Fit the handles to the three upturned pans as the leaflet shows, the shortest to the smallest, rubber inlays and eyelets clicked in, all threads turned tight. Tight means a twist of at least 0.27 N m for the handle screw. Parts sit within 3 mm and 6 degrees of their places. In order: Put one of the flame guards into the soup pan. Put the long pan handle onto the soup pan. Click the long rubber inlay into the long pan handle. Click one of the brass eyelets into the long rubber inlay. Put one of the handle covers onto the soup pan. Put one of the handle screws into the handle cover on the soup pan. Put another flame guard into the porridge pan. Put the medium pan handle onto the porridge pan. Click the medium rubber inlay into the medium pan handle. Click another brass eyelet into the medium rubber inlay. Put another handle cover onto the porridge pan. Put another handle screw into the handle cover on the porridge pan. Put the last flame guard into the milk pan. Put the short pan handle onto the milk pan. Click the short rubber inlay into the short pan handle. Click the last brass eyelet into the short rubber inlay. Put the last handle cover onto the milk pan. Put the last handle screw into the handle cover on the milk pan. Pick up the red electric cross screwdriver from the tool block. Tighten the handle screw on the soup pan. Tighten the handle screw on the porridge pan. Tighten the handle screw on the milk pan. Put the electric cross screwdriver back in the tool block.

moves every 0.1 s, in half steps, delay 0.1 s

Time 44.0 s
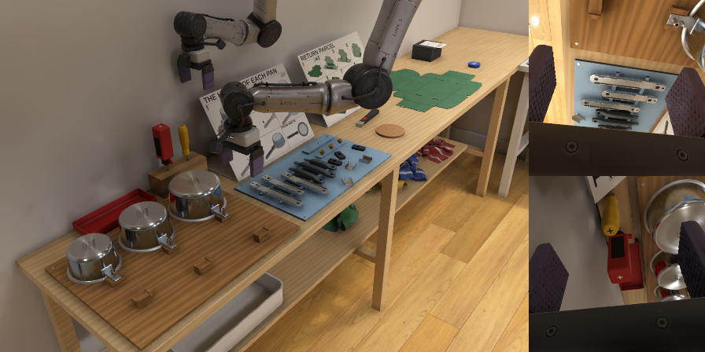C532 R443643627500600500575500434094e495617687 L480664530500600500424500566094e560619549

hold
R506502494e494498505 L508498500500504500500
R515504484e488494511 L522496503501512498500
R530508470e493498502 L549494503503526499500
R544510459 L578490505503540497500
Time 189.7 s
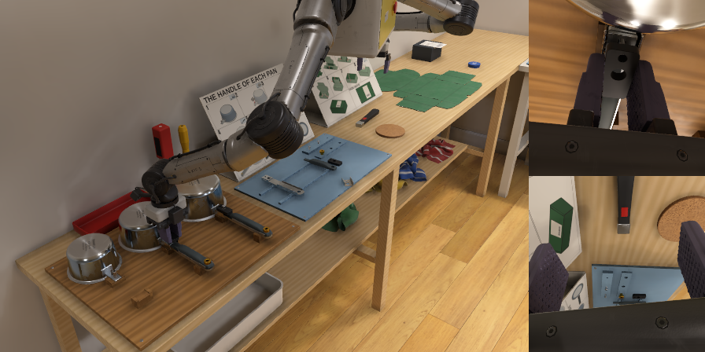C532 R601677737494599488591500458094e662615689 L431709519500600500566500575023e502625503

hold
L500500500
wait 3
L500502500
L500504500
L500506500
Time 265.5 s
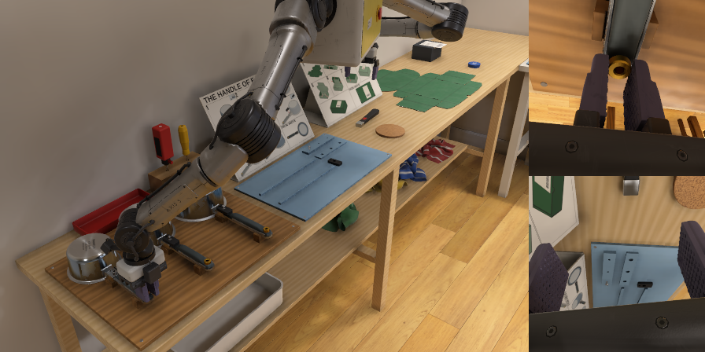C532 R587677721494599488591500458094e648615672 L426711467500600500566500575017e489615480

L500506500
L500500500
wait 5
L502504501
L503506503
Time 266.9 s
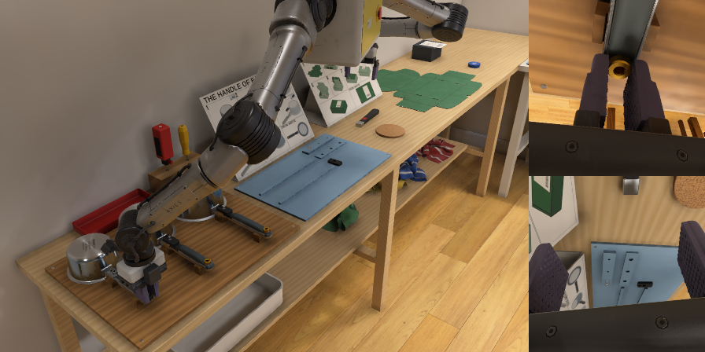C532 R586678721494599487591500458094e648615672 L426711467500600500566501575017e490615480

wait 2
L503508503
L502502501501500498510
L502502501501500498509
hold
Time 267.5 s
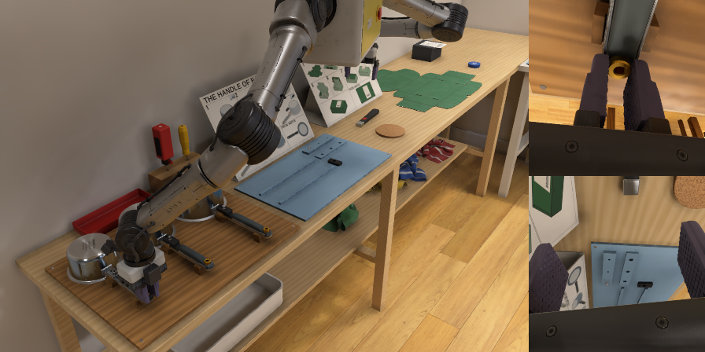C532 R586677721494599488591500458094e648615672 L426711467500600500566500575017e490615480

L502502501500500500500
hold
hold
L500496500500500500511
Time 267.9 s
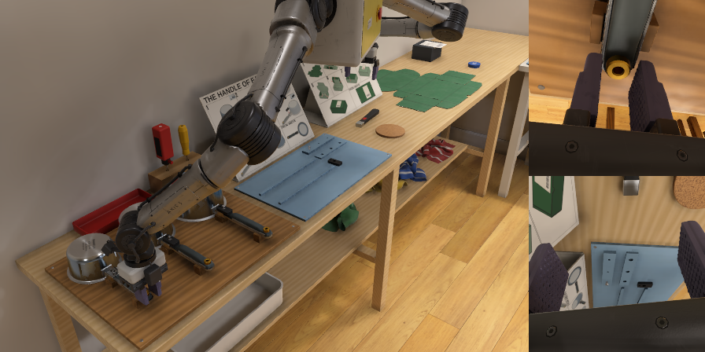C532 R587677721494599488591500458094e648615672 L426711467500600500566500575026e490615480

L500482500
L503468503
L516460522
L536462547
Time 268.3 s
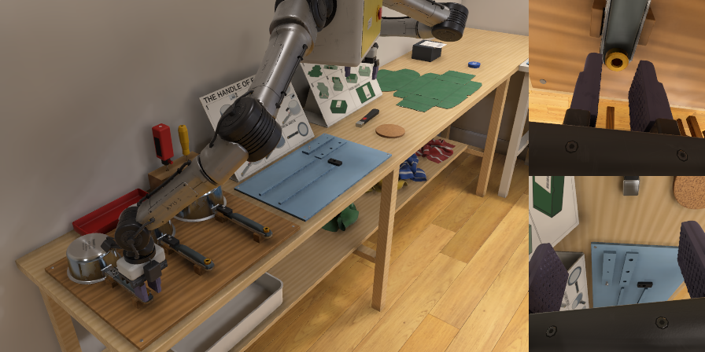C532 R587677721494599488591500458094e648615672 L426708468500600500566500575026e490612478

L556474570
L566484585
L572494592
L571498593
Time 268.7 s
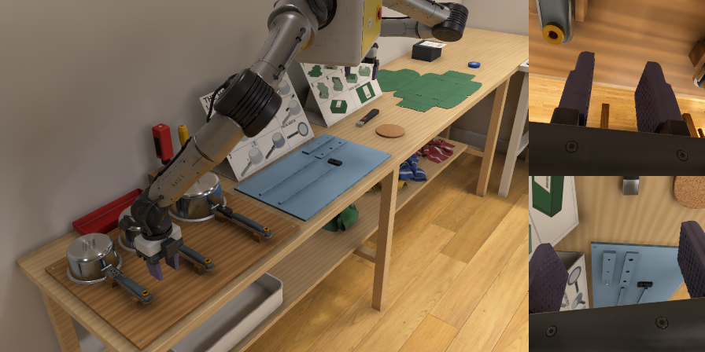C532 R587677721494599487591500458094e648615672 L436702481500600499566501575037e490594473

L572500592503498499500
L572502592
L572502592
L572502592500500500500
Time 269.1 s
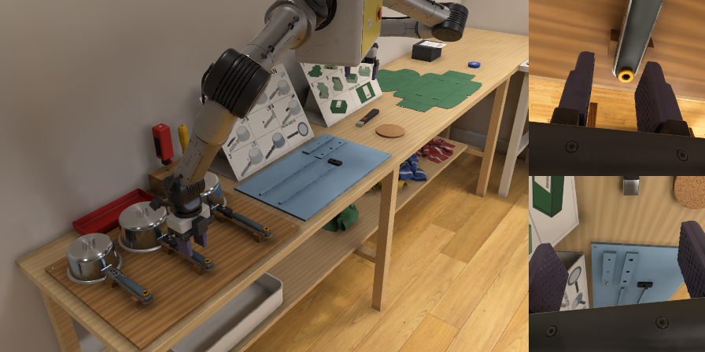C532 R586677721494599488591500458094e648615672 L451702500500600500565500576037e486587473

L570500591
L570500591500498500500
L570502591
L571502589
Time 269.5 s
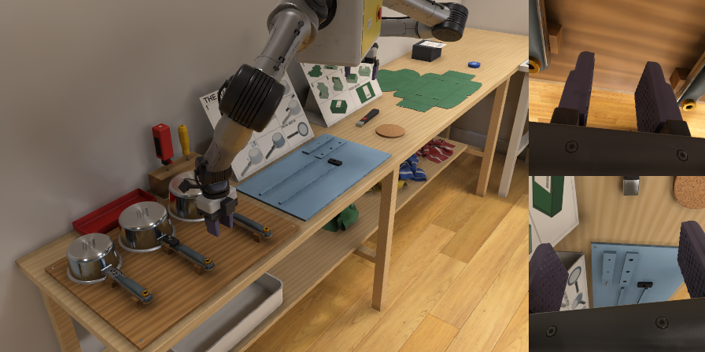C532 R586677721494599488591500458094e648615672 L466702519500600500565500576037e494595472

L569502588
L570500591
L570502591
L570502591
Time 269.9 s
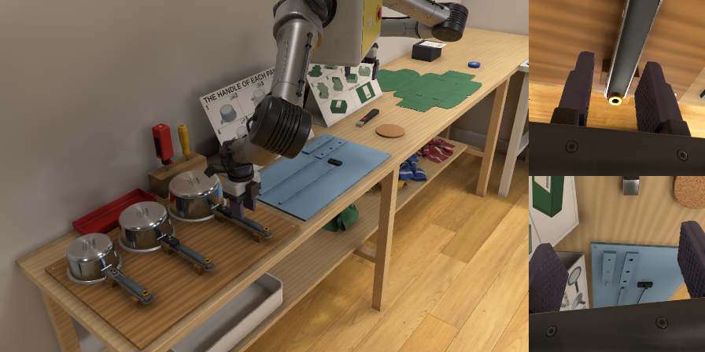C532 R587677721494599488591500458094e648615672 L483702541500600500564500576037e510617476

L571502589
L571500589
L570500591500498500500
L570500591
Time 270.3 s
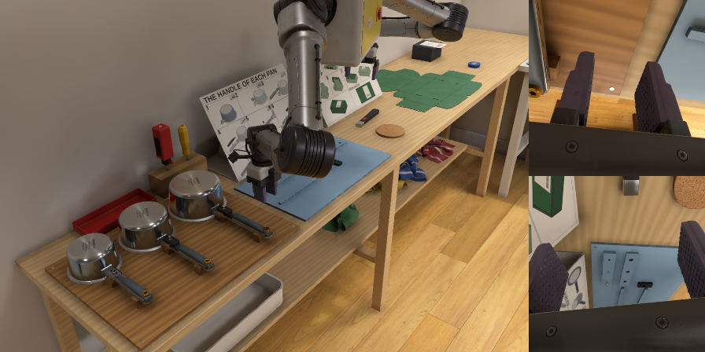C532 R587677721494599488591500458094e648615672 L498702560500600500564500577037e523635487

L570502591
L571502589
L571502589
L571502589
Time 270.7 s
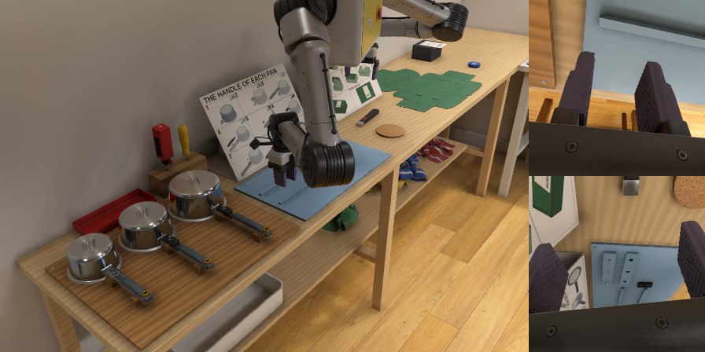C532 R587677721494599488591500458094e648615672 L511702576500600500564500577037e533646498

L568500590
L568500590
L570500591
L571500589501498498500
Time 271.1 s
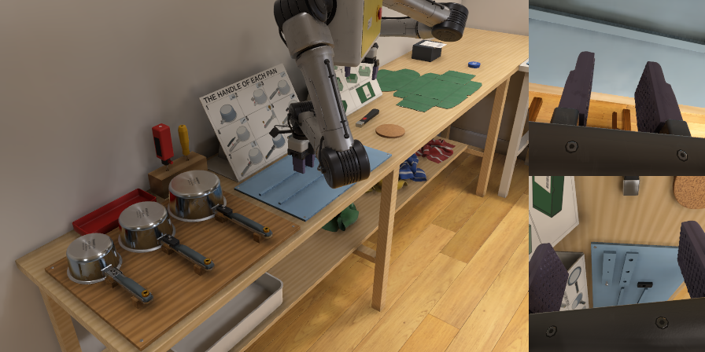C532 R587677721494599488591500458094e648615672 L527703598500600499564501577037e547657521

L571502589
L571502589
L571506589e535510582
L569510587
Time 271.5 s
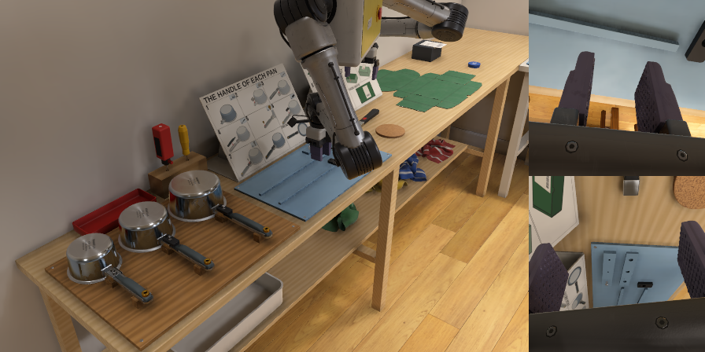C532 R587677721494599488591500458094e648615672 L540703614500600499563500578037e555659534

L557520574
L543528555
L523532528
L508528509
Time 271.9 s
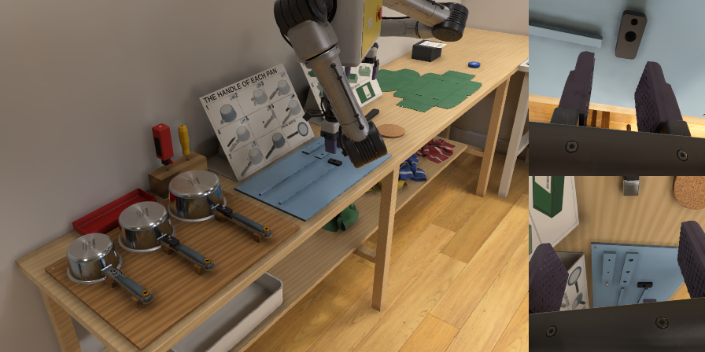C532 R587677721494599488591500458094e648615672 L553707630500600499563500578037e560660549

L500518500
hold
hold
hold
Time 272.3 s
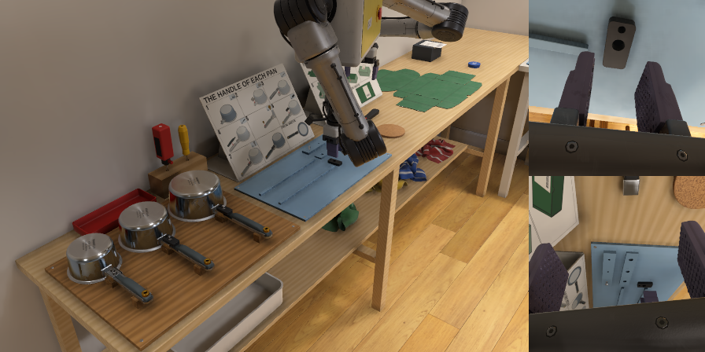C532 R587677721494599488591500458094e648615672 L554711632501600500563500578037e560660550

L498514499
L497530501
L497538501
L498536499
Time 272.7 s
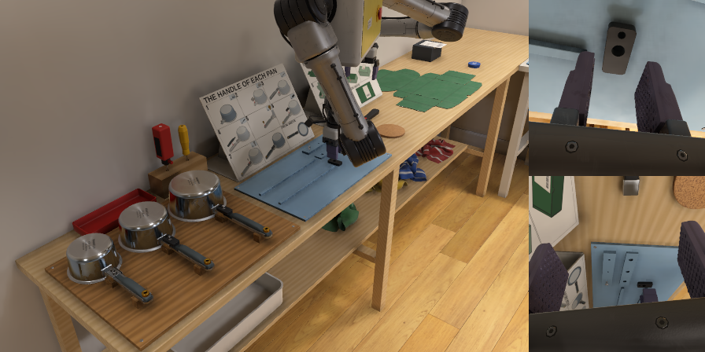C532 R587677721494599488591500458094e648615672 L553714632501600500563500578037e560660551

L500528500500498500500
L500518500
hold
L500510500502500501463
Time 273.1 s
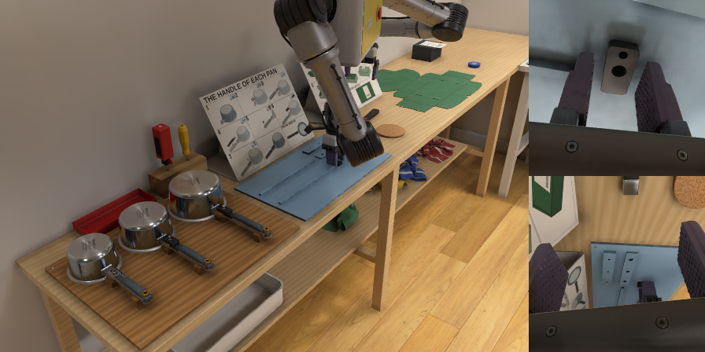C532 R587677721494599488591500458094e648615672 L553719632500600499562500578037e559661551

hold
hold
hold
hold
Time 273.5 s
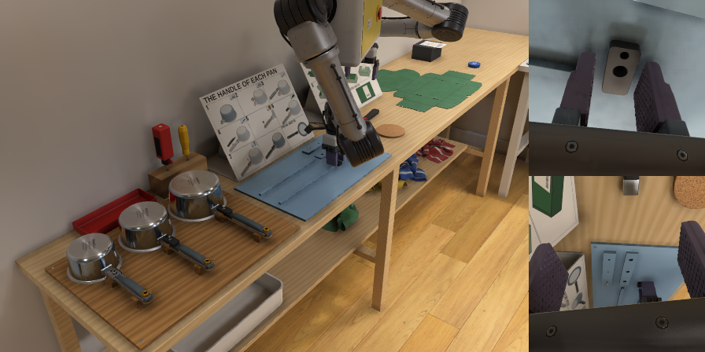C532 R586678721494599487591500458094e648615672 L553719631499600499562502578031e559661551

hold
hold
hold
hold
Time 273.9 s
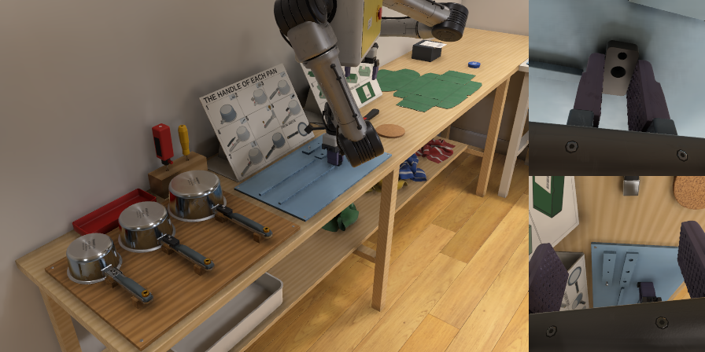C532 R587677721494599488591500458094e648615672 L553719632500600500562500578023e559661551

hold
L503492499
L499472496
L491454489e498498487
L476448478
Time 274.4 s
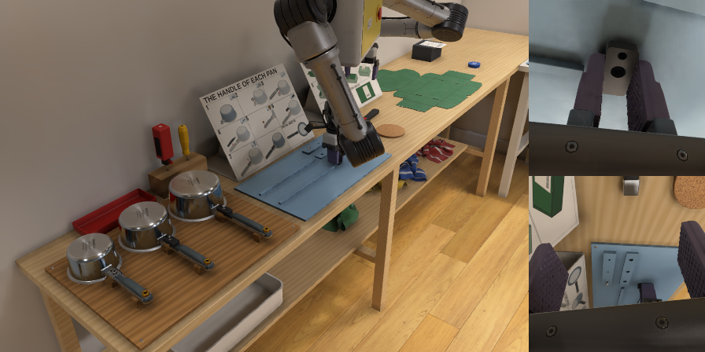C532 R587677721494599488591500458094e648615672 L553717632500600500562500578023e559661550

L450456457
L432468437
L419480424
L416486421498502499500
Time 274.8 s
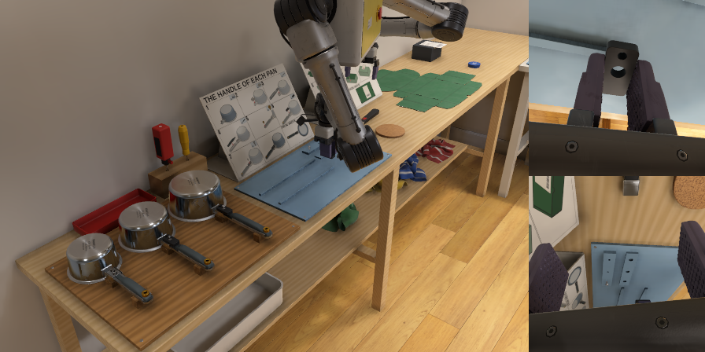C532 R587677721494599488591500458094e648615672 L544707623500600501562499578023e556661542

L417490424
L417490424e446494431
L417492424499500502500
L417492424
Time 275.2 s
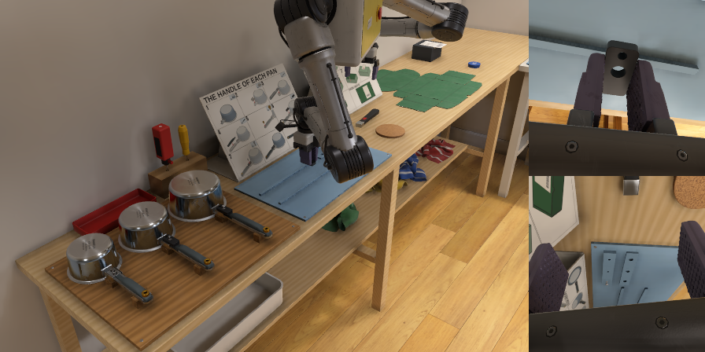C532 R587677721494599487591500458094e648615672 L527705607501600500563499577023e546660528

L417492424
L417492424
L417492424500502500500
L419492424
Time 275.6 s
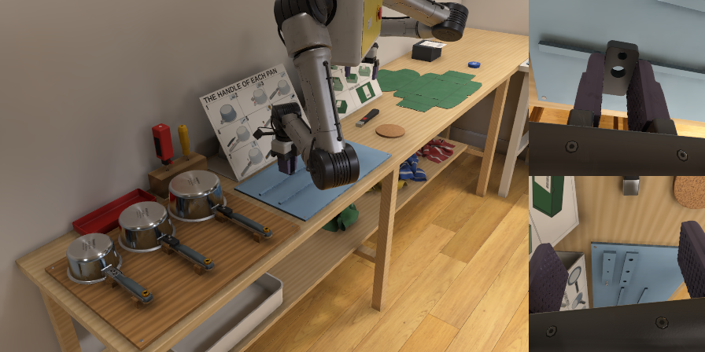C532 R587677721494599487591500458094e648615672 L509703591500600500563500577023e535656513

L419490424
L417490422
L417492422
L417492422
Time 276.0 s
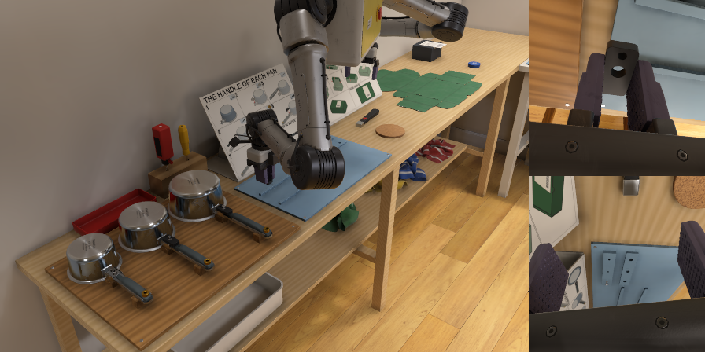C532 R587677721494599487591500458094e648615672 L492701575500600500564500577023e524648500

L417492424
L417490424
L417492424499502502500
L419492424
